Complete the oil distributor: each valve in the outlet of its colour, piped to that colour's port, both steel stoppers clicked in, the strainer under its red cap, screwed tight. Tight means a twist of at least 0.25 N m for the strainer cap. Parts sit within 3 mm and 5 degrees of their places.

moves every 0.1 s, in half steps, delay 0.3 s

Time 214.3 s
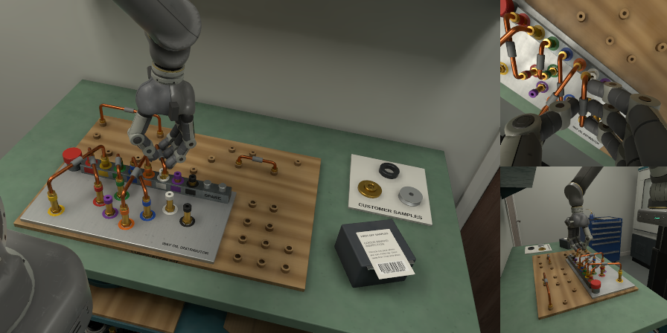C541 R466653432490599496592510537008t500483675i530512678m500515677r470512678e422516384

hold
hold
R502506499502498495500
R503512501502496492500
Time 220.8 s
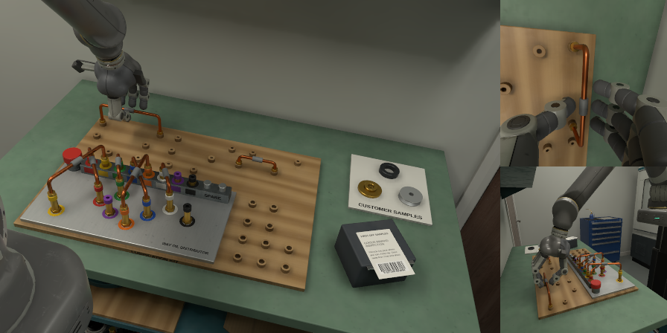C541 R434667492506594534519466592022t500476676i530522678m500521678r470522678e413537397

Ri500495500m500496500r500495500
Rt500506500i500495500m500496500r500495500
Rt500505500i500495500m500496500r500495500
Rt500506500i500495500m500496500r500495500
Rt500500499i500495500m500501500r500494500
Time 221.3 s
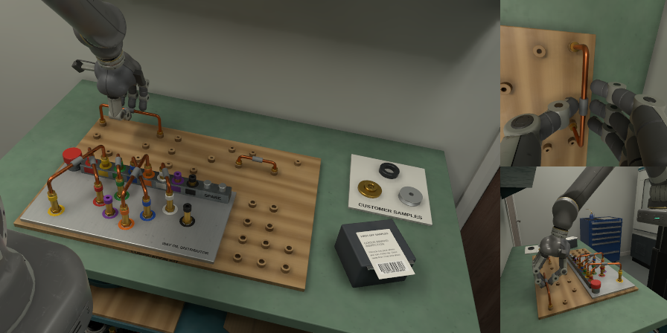C541 R434667492506594534519466592013t500482676i530517678m500518678r470517678e413537397

Rt500504498i500499499m500499499r500498499
Rt500507496i500498498m500497498r500497498
Rt500512495i500497498m500495498r500497497
R500496500r500496498
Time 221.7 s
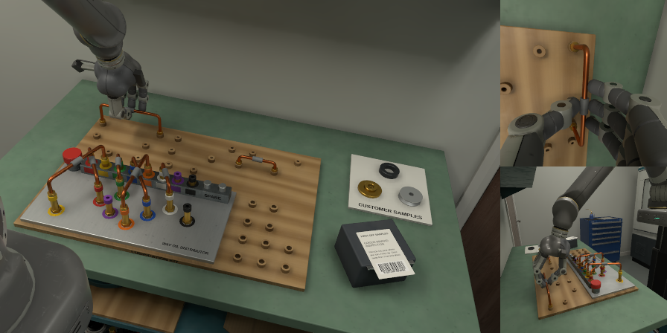C541 R434667492506594534519465592011t500483677i530513679m500517678r470513679e413536396

R500486500i500495498
R502474499r500495498
R503466496500498500500
R506460485499494498500
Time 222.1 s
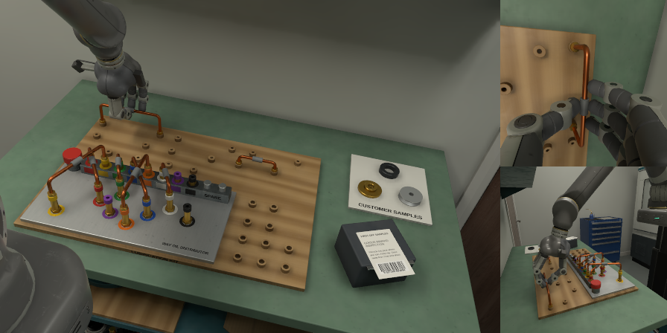C541 R434667492506594534519466592008t500485676i530513678m500516678r470514678e413536396

R511460466499490498500
R519460447500482500500
R527458428500476500500e554428457
R530454417498472501500e563424448
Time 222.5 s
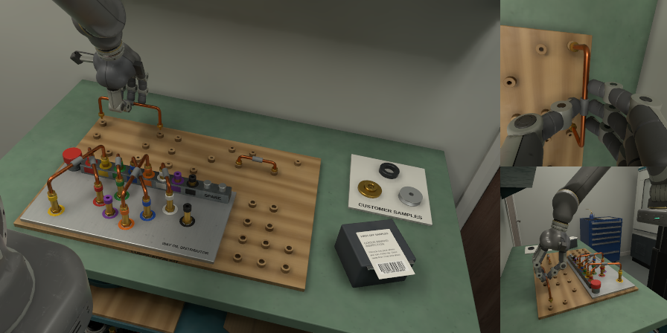C541 R435659489506594534515466593008t500485676i530513678m500516678r470513678e414528392

R530452413498470501500e569428439
R532452412498470501500e571434434
R532454412498470501500e566440430
R531458415498470501500e558448432
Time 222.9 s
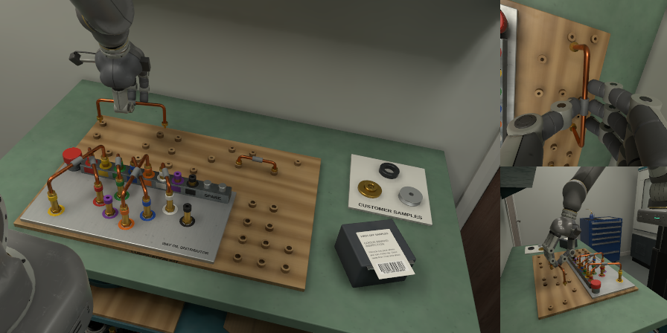C541 R440651476500594535500465594008t500485676i530513678m500516678r470513678e424516384

R527466419498472501500
R526486422498474501500
R529512423498474501500
R530528422498472501500
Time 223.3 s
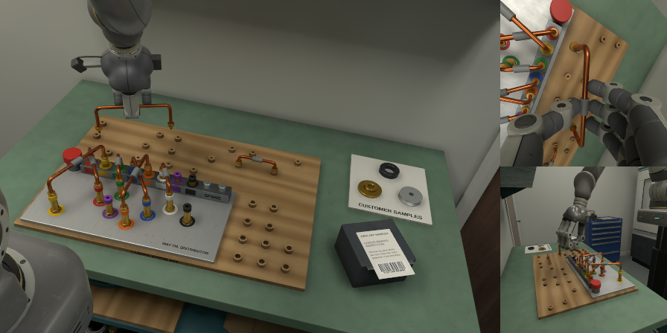C541 R447640454492594534476465590008t500485676i530513678m500516678r470513678e441500365

R530534422498472501500
R523534430498476501500
R518532445498482501500
R510526465498488501500
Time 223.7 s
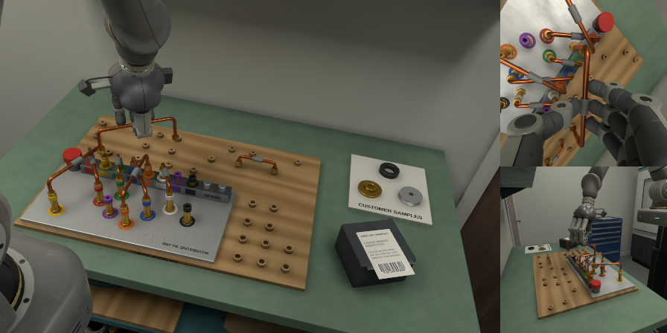C541 R453643437485594532458465584008t500485676i530513678m500516678r470513678e454498357

R507522483
R502516492498498501500
hold
hold
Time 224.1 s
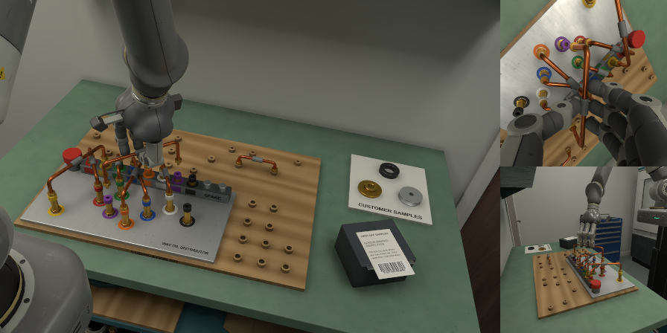C541 R457648427481594529448465578008t500485676i530513678m500516678r470513678e461499356

hold
R501508497504500503500
R503512496507500508500
R505510497506500506500
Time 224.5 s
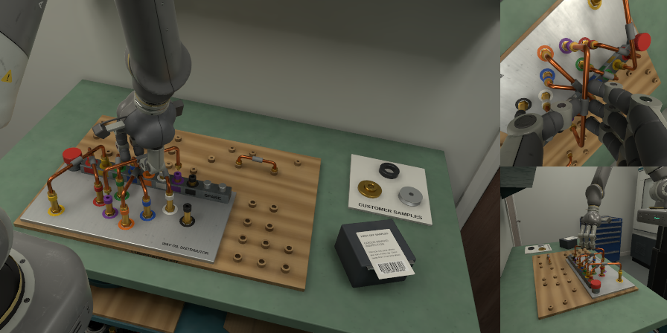C541 R457651426481594528448466578008t500485676i530513678m500516678r470513678e463500357

R503508501
R498510501
R498508501
hold
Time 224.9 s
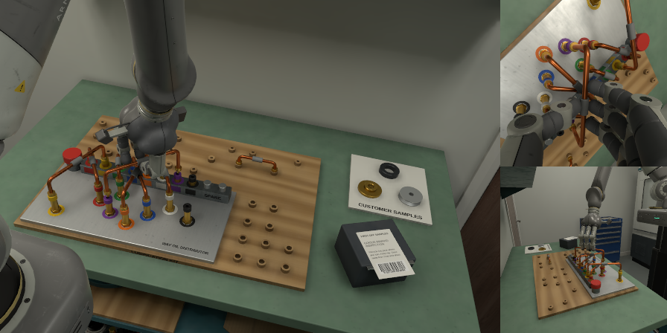C541 R458652425477592531449461577008t500485676i530513678m500516678r470513678e470502355

hold
hold
R500504500
R500508500
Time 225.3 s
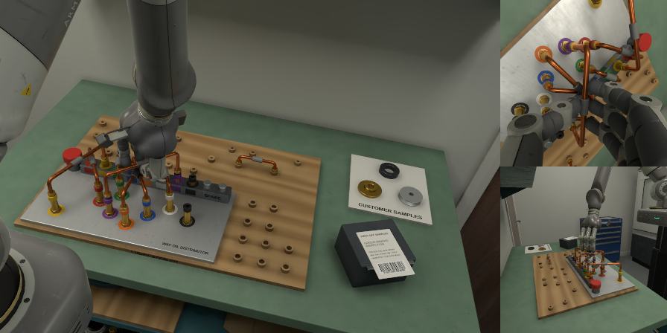C541 R457654425477592532449461577008t500485676i530513678m500516678r470513678e472504356

R500508500
R500504500t500507498i500496499r500496499
R500502500t500502500i500499500m500499500r500499500
Rt500499500i500501500m500501500r500501500
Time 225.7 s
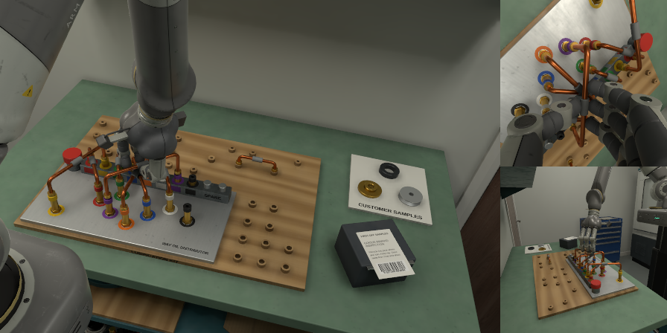C541 R457655425477592532449461577008t500485676i530513678m500516678r470513678e473505357

Rt500498500i500502500m500502500r500502500
Rt500496500i500503500m500503500r500503500
Rt500495500i500504500m500504500r500504500
Rt500493500i500506500m500506500r500506500
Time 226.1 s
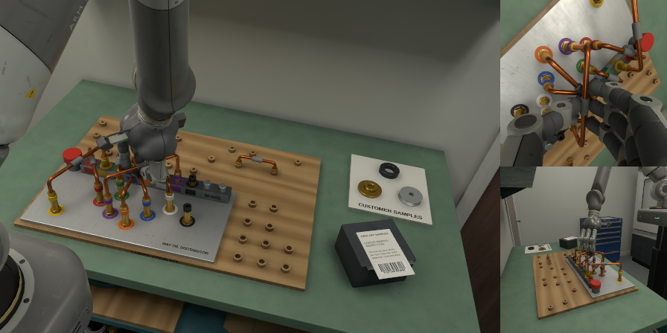C541 R457656425478592532449461577012t500483676i530515678m500518678r470515678e474505357

Rm500503500
Rm500501500
Ri500502500r500502500
R500498500
R500492500
